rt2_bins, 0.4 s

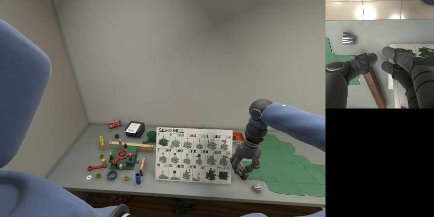R 584 -538 128, -1 -3 -100, -4 100 -3, 7, tips 0 -16 177, 15 13 178, -15 14 178. Base. Camera 10 -239 798, 84 16 -51, 19 -98 -1

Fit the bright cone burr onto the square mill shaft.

0 127 112 119 127 135 177 177 128 121 128 128 135 128 128 135 128 128 128 128
